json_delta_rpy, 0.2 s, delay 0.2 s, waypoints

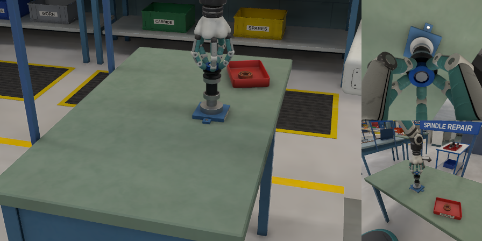R 571 -134 168, 0 0 -100, -87 49 0, 36, tips 0 -27 146, 25 -8 146, 15 21 146, -16 21 146, -25 -8 146. Base. Camera 91 1225 724, 35 -81 -46, -92 -39 -2

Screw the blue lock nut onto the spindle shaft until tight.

{"arm": {"position": {"x": 0.6, "y": 0.4, "z": -0.5}, "rotation": {"roll": -0.1, "pitch": 0.0, "yaw": -33.3}, "grip": 0.14, "thumb": {"thumb_x": 0.0, "thumb_y": 16.1, "thumb_z": -7.1}, "index": {"index_x": -20.0, "index_y": 6.8, "index_z": -11.2}, "middle": {"middle_x": -12.8, "middle_y": -17.1, "middle_z": -11.2}, "ring": {"ring_x": 12.4, "ring_y": -16.2, "ring_z": -11.1}, "little": {"little_x": 20.1, "little_y": 6.4, "little_z": -11.1}}, "base": {"forward": -0.6, "left": 0.6, "turn_left": 0.0}}
